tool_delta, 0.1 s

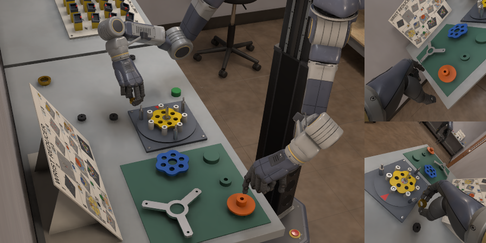R -119 1027 1389, -1 100 -1, 55 0 -84, 21, tips 15 27 124, 24 64 125, 6 63 125, -10 43 56, -22 42 51. L 251 991 961, -1 100 0, 100 1 9, 55, tips 15 1 125, 15 -95 125, 6 -43 74, -10 -41 65, -21 -39 60. Base. Camera 1125, 2 63 78, 100 -4 0

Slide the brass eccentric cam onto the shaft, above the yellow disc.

R530529491499501461485t501510498i499496499m500496499r500500500l501499501 L500500500500500500501t500499500i500499500m500500499r500500500l501500499 B500500500
